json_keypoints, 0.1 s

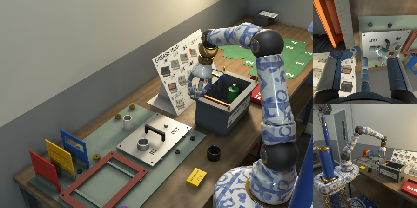R 492 -217 209, 8 15 -98, 48 86 17, 26, tips 0 -21 146, 18 10 147, -18 10 146. Base. Camera -133 870 1057, 50 -64 -59, -79 -61 -1
{"arm": {"points": [482.0, -235.6, 326.7, 481.2, -237.0, 204.5, 503.2, -197.7, 212.5], "thumb": [0.0, -21.0, 146.5], "index": [18.1, 10.2, 146.7], "middle": [-18.2, 10.2, 146.1]}, "base": [0.0, 0.0, 0.000]}

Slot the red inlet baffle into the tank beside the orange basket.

{"arm": {"points": [505.3, -185.8, 326.9, 504.2, -184.8, 204.7, 536.5, -153.0, 213.4], "thumb": [0.0, -21.3, 146.9], "index": [18.0, 10.3, 146.3], "middle": [-17.8, 10.4, 146.1]}}
